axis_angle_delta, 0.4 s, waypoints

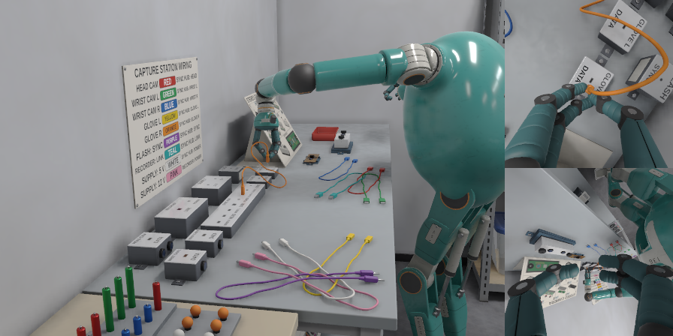R 415 -309 1002, -12 74 -67, -97 7 25, 25, tips 0 -22 129, 12 20 130, -12 21 130. L 478 410 876, -19 19 -96, 48 87 8, 0, tips 0 7 144, 12 -10 147, -12 1 145. Base. Camera -809 1710 1275, 70 -67 -24, -70 -72 -3

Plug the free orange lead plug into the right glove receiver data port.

right position: 0.0 0.0 0.0; gripper: 2.5; thumb: 0.0 -0.1 0.0; index: 0.0 0.0 0.0; middle: 0.0 0.0 0.0
left position: -0.3 1.2 -0.8; rotation: 0.59 0.53 0.61 8.7; gripper: 0.1; thumb: 0.0 -1.1 -0.5; index: 0.0 1.2 -0.5; middle: 0.0 0.7 -0.4
base: 0.0 0.0 0.0
